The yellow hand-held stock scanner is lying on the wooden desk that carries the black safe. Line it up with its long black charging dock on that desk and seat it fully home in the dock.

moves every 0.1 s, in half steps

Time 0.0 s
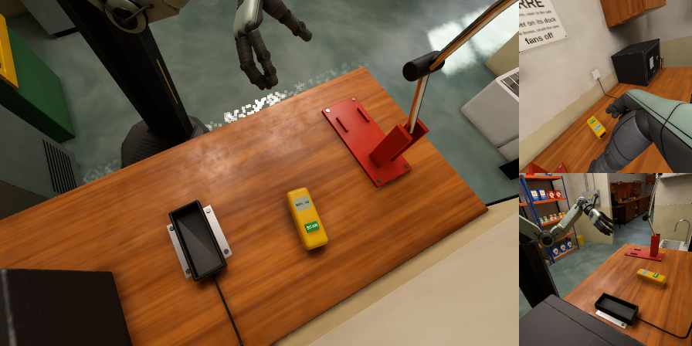C568 R518600354568561459443510419115t519487648i527625649m505626650r484626645e421610407

hold
Rm500498500
Ri497500500m500477498r500488501
Ri495500500m501448482r500451492
Ri493500499m502436455r502430465
Rm502455450r503442438
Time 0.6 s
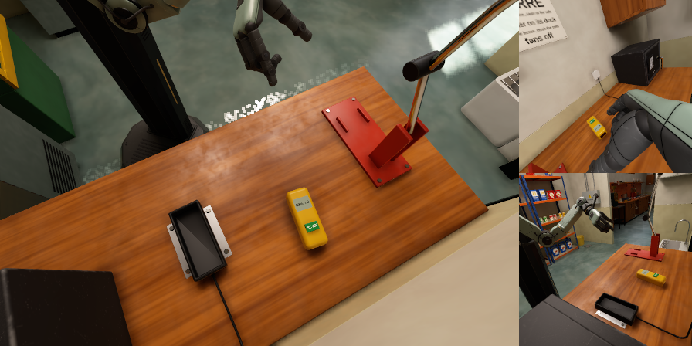C568 R518600354568561459443510419086t519487647i521622649m506562617r484562623e421610407

Rm502481465r503474446
Rm501496487r501495471
Rm500499492
hold
R500506500r500500499
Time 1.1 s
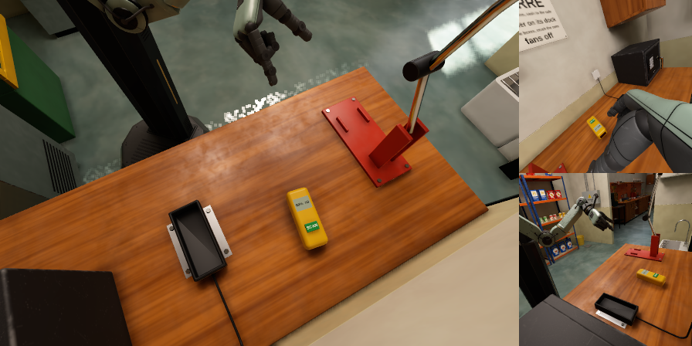C568 R518600354568561459443510419081t520487647i520621650m507553590r487548580e421610407

R500518500e500518500
R500536500e500536500
R500546500e498544501
R500546500e498542501
R500542500e498542501
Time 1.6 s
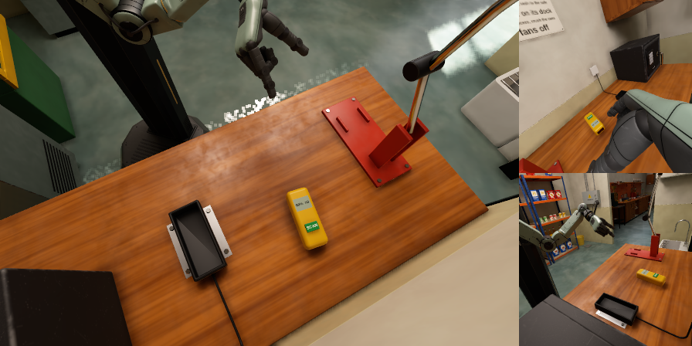C568 R518611354568561459443510419081t520487647i520621650m507552590r487548580e421619407

R498536501e502540499
R498522501e504532501
R500506500
hold
hold
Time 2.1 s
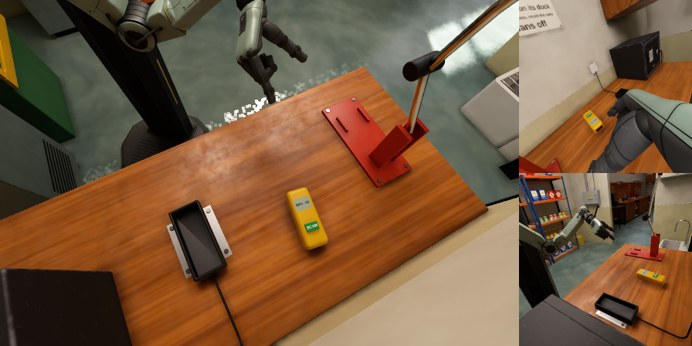C568 R518615354568561459443510419081t520487647i520621650m507552590r487548580e421625407

hold
hold
R502506487503488508500t500503501i500498500
R506510473506474517500t500506501i500494500
R506510466506470519500t500509501i500492500
R504508469506470519500
